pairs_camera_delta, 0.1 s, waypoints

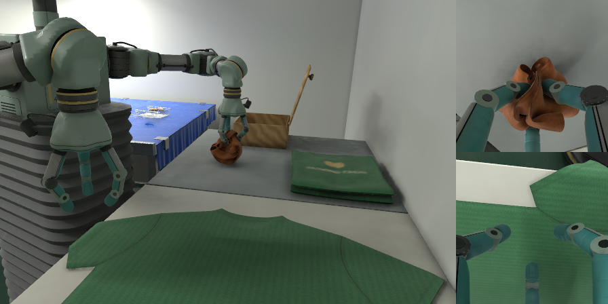R -237 75 594, -2 95 31, 60 -23 77, 57, tips 0 -36 147, 32 18 147, -32 19 147. L 10 -42 1217, -2 95 30, 98 8 -17, 17, tips 0 20 145, 8 -4 146, -18 -10 145. Base. Camera 408, 2 -95 -30

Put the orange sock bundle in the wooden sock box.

R: position x=+0 y=+0 z=+0 rotation rx=+0.0 ry=-0.2 rz=+0.0 grip=-1 thumb thumb_x=+0 thumb_y=+0 thumb_z=+0 index index_x=+0 index_y=+0 index_z=+0 middle middle_x=+0 middle_y=+0 middle_z=+0 | L: position x=+7 y=-76 z=-8 rotation rx=+0.0 ry=+0.0 rz=+0.2 grip=-14 thumb thumb_x=+0 thumb_y=-8 thumb_z=-3 index index_x=-12 index_y=+7 index_z=-8 middle middle_x=+10 middle_y=+5 middle_z=-4 | base forward=+0 left=+0 turn_left=-0.1
